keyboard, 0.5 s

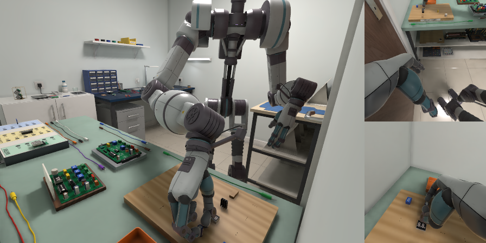R 46 347 305, 23 94 -25, -69 -2 -72, 4, tips 24 41 134, 27 76 135, 8 55 93. L 448 326 838, -22 88 42, 33 -34 88, 119, tips 21 14 152, 30 -130 154, 6 -130 154. Base. Camera 376, 1 31 95, 100 -2 0

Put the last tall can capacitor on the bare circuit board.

R> f2 x4 thumb 1 7 -4 index 1 -8 -3 middle 0 0 -4
